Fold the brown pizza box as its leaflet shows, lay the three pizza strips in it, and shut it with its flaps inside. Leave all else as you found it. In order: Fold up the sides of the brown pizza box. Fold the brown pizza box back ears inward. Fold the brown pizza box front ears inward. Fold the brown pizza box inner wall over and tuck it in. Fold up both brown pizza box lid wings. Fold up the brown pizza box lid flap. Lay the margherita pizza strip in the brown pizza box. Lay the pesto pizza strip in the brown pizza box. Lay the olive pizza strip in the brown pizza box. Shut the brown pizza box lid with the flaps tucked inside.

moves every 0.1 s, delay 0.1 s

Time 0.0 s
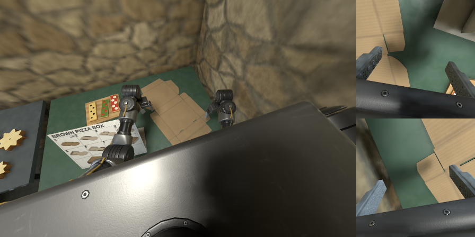C565 R563689344500600500406500467110e558642267 L442675340500600500406500467110e439629263 E481565

hold
L500499501
L500497503501501502500
L500492508503503504500
L499487514506506506500
L500482518508508508500
L501478522509510511500
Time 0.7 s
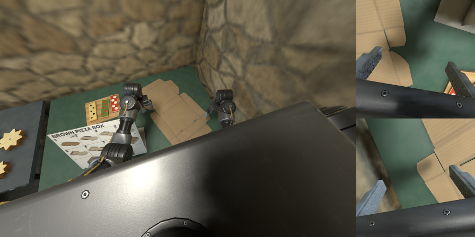C565 R563689344500600500406500467110e558642267 L442672343495600505404496471110e437628264 E481565

L503474525511512513500
L506472525512514514500
L509471524513517515500
L512470523514519516500
L515473519514521517500e478484516
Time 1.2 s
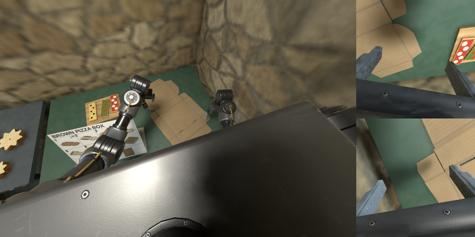C565 R563689344500600500406500467110e558642267 L444658356475593528403476492110e428623270 E481565

L517476514513523518500e477481517
L521478510512528519500e474477519
L526481507510533518500e473474520
L536481503508540518500e474468522
L549478497505550519500e477460527
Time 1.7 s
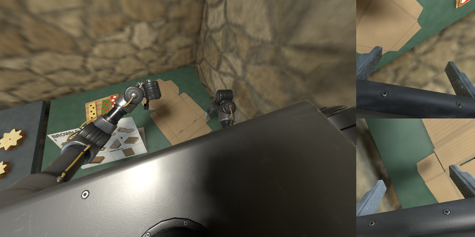C565 R563689344500600500406500467110e558642267 L454646363469572562421444525110e415612280 E481565

L561476487500559521500e484453530
L570475474497566525500e491447532
L569477459496568527500e496443531
L560481446496567528500e502443528
L544486437496565529500e506445523
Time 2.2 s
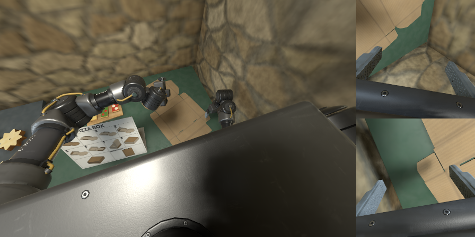C565 R563689344500600500406500467110e558642267 L485634353517568572507427568110e408586295 E481565

L527492432496562529500e509446519
L510496431495558528500e509448516
L493499434494554528500e512451512
L480500439494549527500e512454509
L471500446493543524500e509458506
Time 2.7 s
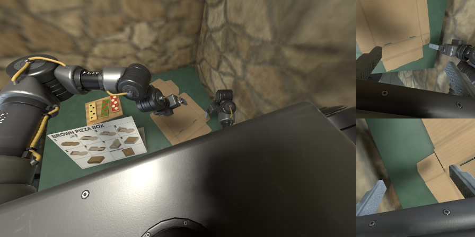C565 R563689344500600500406500467110e558642267 L496631319535588533591460513110e412559305 E481565

L466499454492537522500e508463503
L463498462492532520500e510468502
L467496470493526517500e510474501
L473495478494520513500e508479500
L479495484495514510500
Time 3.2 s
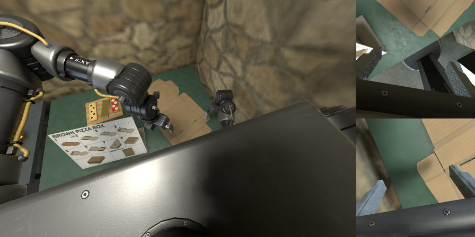C565 R563690345500600500406500467110e558642267 L478631297510599506589494456110e416541307 E481565

L487496490496508506500
L495499495498504503500
hold
hold
hold
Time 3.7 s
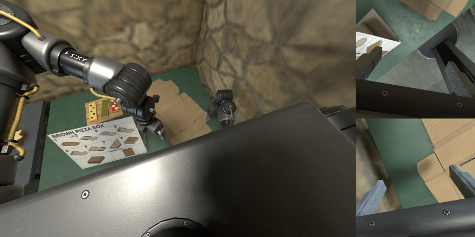C565 R563689344500600500406500467110e558642267 L472629292500600500583500444110e418537306 E481565

hold
hold
R498499501500498500500
R493498504501495500500
R487497509502491500500
R480495513504486500500
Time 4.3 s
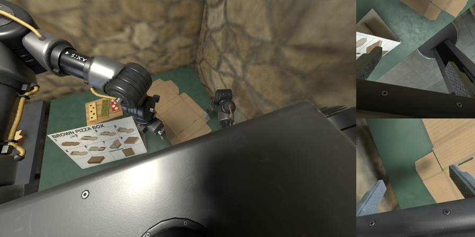C565 R561689346500600501407500463110e558642268 L472629292500600500583500444110e418537306 E481565

R474492517505481499500
R466489521506477499500
R458486526508472499500e487497518
R447481532511467499500
R434473538514462499500
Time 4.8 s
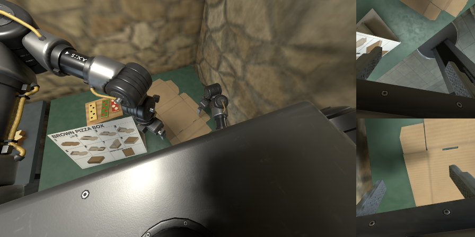C565 R544683357499599512430508429110e555640274 L472629292500600500583500443110e418537307 E481565

R422464542519460500500
R413456543522460502500
R409451538523463504500e488484541
R408448531522466505500e491481545
R409449520521468507500e494478545
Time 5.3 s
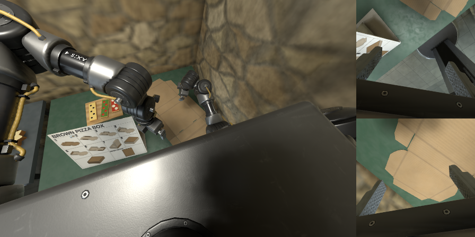C565 R501662378480589541490540409110e549635291 L472629292500600500583500443110e418537307 E481565

R412452509519468507500e495476543
R419458496516468506500e496473542
R427466485513467504500e498469543
R440478476509467501500e500467542
R453487470506467499500e501463541
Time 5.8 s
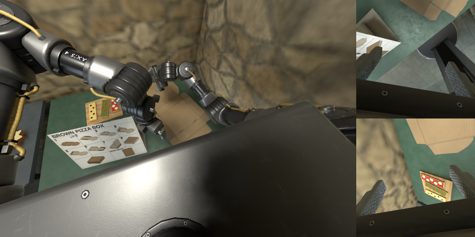C565 R458641377447573543534565432110e546621314 L472629292500600500583500443110e418537306 E481565

R469496468503469496500e502461539
R483501470500472493500e501458537
R493501472499475491500e500454535
R501498477498479490500e499451532
R506495481497483490500e497448529
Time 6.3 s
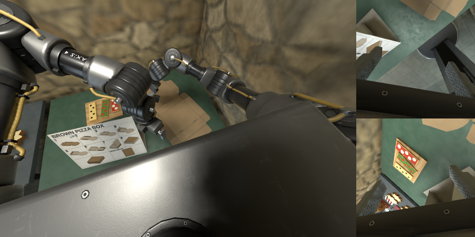C565 R446639361440578517569561462110e546601334 L472629292500600500583500443110e418537306 E481565

R510492485497486489500e496446526
R515490489497489489500e495446522
R521491494498492487500e496446518
R527491499498495486500e497447514
R533491504497498486500e499449511
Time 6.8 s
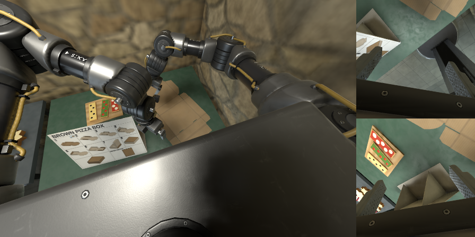C565 R454636356456590503587543476110e545573347 L472629292500600500583500443110e418537306 E481565

R537491507497500486500e502450508
R539491510498502486500e501455505
R540489512499503486500e501458503 L500499500
R540488513499504487500e501460500
R537488512499506488500e501465499
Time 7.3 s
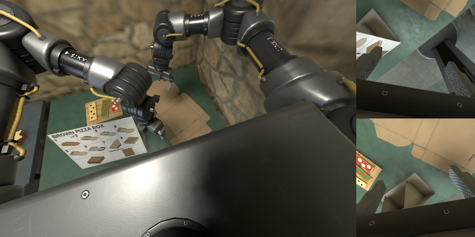C565 R474631361480598500594519473110e546549350 L472629292500600500583500443110e418537306 E481565

R534487511499506489500e501468498
R531488510499506491500e503474498
R526490508499505493500e503481498
R521491507500504494500e502485498
R515493505500503495500e500488498
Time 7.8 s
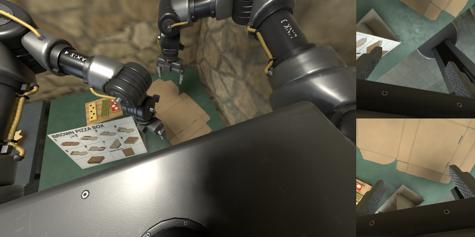C565 R491625366496600500593503463110e548534350 L472629292500600500583500444110e418537306 E481565

R509495503500502497500e498490498
Re499495499
R501499500
hold
hold
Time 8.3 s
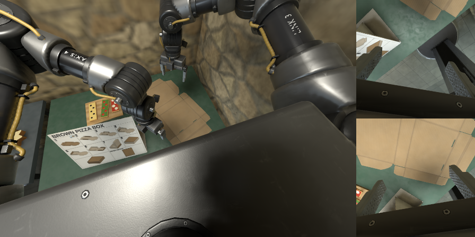C565 R494623367500600500592500461110e548530349 L472629292500600500583500443110e418537306 E481565

hold
B500500504
B500500513
R499500499 B500500524
R497500499 L498500499 B500500536
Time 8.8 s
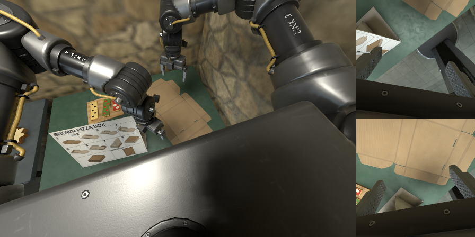C565 R494623367500600500592500461110e548530349 L471629292500600500583500443110e418537307 E481565

B500500546
B500500556
B500500562
R499500499 L499500499 B500500568
B500500572
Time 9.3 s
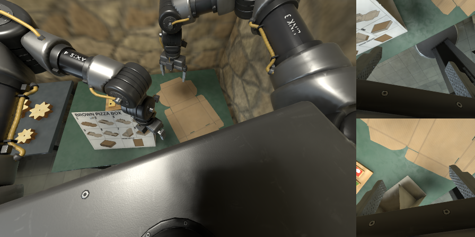C565 R494623367500600500592500461110e551530348 L472629292500600500583500443110e420537308 E481565

B500500574
B500500576
B500500577
B500500575
B500500568
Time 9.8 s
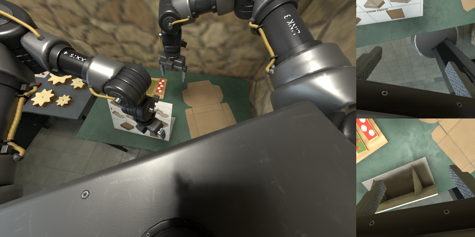C565 R494624367500600500592500461110e551530348 L471629292500600500583500443110e420537309 E481565

B500500563
B500500556
B500500547
B500500538
R502500500 B500500526
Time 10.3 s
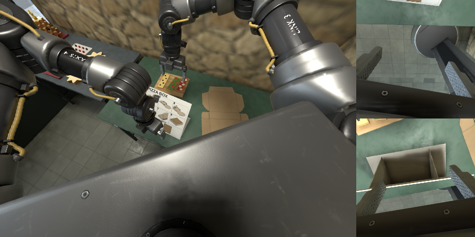C565 R494623367500600500592500461110e549530349 L471629292500600500583500443110e419537308 E481565

B500500515
R503500500 L503500501 B502500505
B510500500
R501500501 B523500499
B536500499
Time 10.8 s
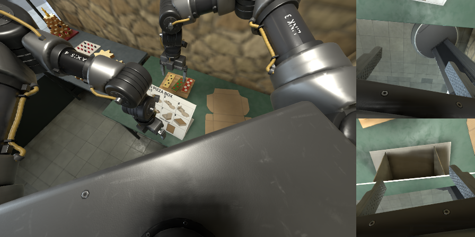C565 R494623368500600501592501461110e547530350 L472629293500600501583501444110e418537307 E481565

B546500499
B553500500
L498501503 B556500500
B555500500
B552500500
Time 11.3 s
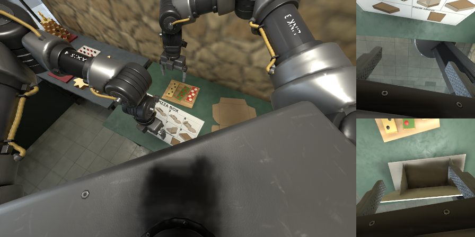C565 R494624367500600500592500461110e549530345 L472629292500600500583500444110e420537302 E481565

B547500500
B537500500
B524500500
L501499497500500500500 B511500500
B503500497
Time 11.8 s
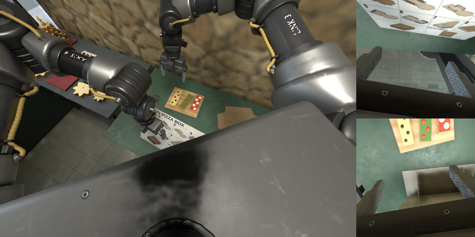C565 R494624366500600499592500461110e549530346 L472629291500600500582500443110e419537304 E481565

B500500491
R502497496 B499500483
B499500476
R501502504 B500500469
B501500463
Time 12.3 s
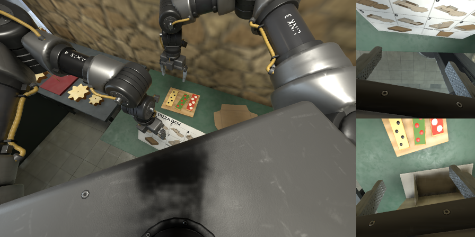C565 R494623367500600500592500461110e546530350 L472629292500600500583500443110e417537306 E481565

B500500456
R502499498500501500500 B500500450
L502499498 B500500443
B500500439
B499500435
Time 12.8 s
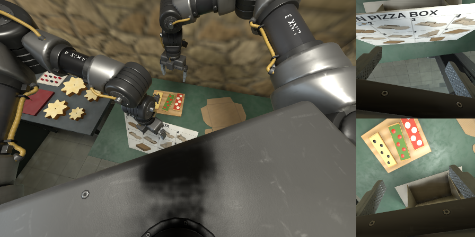C565 R495623367500600500592500460110e545530351 L472629292500600500583500443110e416537305 E481565

B500500430
B500500427
R501499499 B500500424
B500500420
R502499499 B500500419
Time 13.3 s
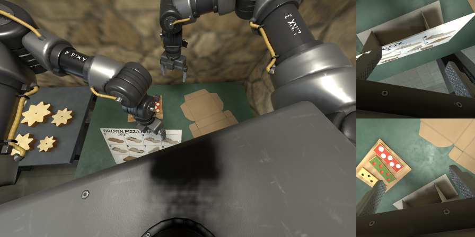C565 R495623367500600500592500460110e544530350 L472629292500600500582500443110e416537303 E481565

B500500419
B500500418
B500500417
B500500419
B500500420
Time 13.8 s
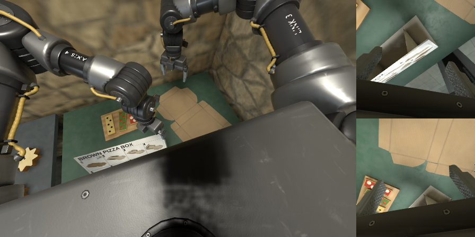C565 R495623367500600500592500460110e544530350 L472629292500600500583500443110e415537303 E481565

B500500423
B500500425
B500500429
B500500433
B500500436
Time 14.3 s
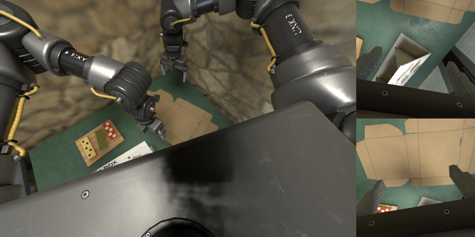C565 R495623367500600500592500460110e545530350 L472629292500600500583500443110e416537304 E481565

R499500499 B500500441
B500500447
B500500454
R498499500 B500500459
B500500467
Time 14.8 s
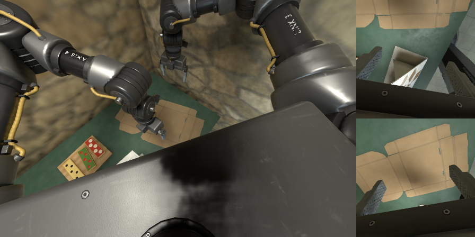C565 R495624367500600500592500460110e546530350 L472629292500600500583500443110e416537305 E481565

L499500499 B500500474
R499500499 B500500480
B500500487
R499500500500499500500
hold
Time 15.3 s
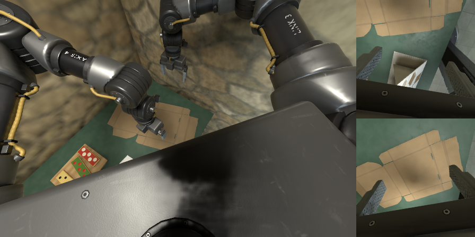C565 R494623367500600500592500460110e547530349 L472629292500600500582500443110e418537306 E481565

hold
hold
hold
hold
hold
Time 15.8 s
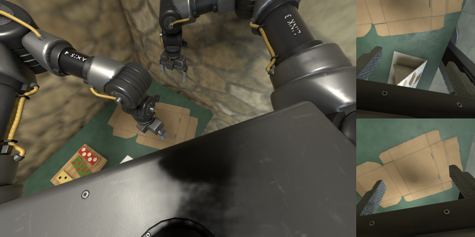C565 R494623367500600500592500461110e548530349 L472629292500600500583500443110e418537306 E481565

R500503500 L500503500
R499508500e500508500 L500508500e500508500
R500515500e500515500 L500515500e500515500
R500520500e500520500 L500520500e500520500
R500524500e500523500 L500524500e500524500
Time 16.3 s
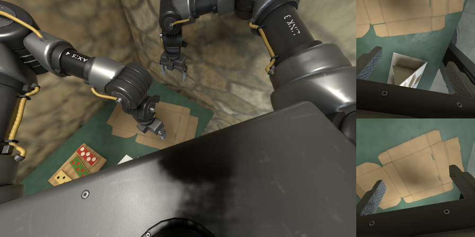C565 R494624367500600500592500461110e548529349 L472630292500600500583500443110e418536307 E481565

R500527500e500526501 L500526500e500526500
R500524500e500524500 L500524500e500524500
R500522500e500522500 L500523500e500522500
R500521499e500522500 L500522500e500522500
R500521499e500522500 L500521500e500521500
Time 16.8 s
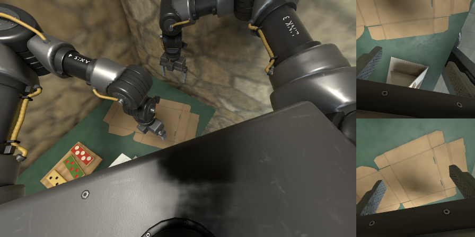C565 R494625367500600500592500461110e548530349 L472631292500600500582500443110e418537307 E481565

R500521500e500521500 L500521500e500521500
R500520500e500520500 L500519500e500520500
R500519500e500520500 L500519500e500520500
R500519500e500519500 L500519499e500519500
R500519500e500519500 L500519499e500519500
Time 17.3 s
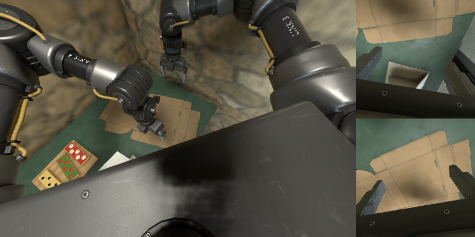C565 R494625367500600500592500461110e548530349 L472631292500600500583500443110e418537307 E481565

R500518500e500519500 L500519500e500519500
R500519500e500519500 L500520500e500520500
R500519500e500519500 L500519500e500519500
R500517500e500518500 L500516500e500517500
R500512500e501514499 L500512500e499512499
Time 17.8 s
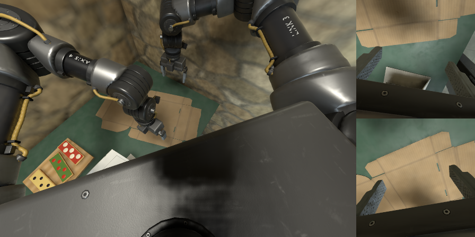C565 R494625367500600500592500461110e548530349 L472631292500600500583500443110e418538307 E481565

R500505500
R500501499
hold
hold
hold
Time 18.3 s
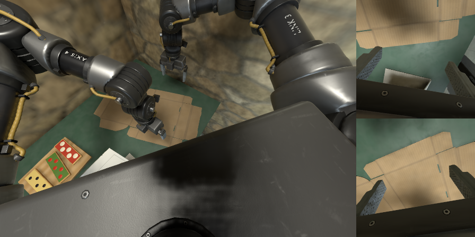C565 R494624367500600500592500461110e548530349 L472629292500600500583500444110e418537306 E481565

hold
B500500492
B499500480
B498500472
R503500500 B499500476
hold
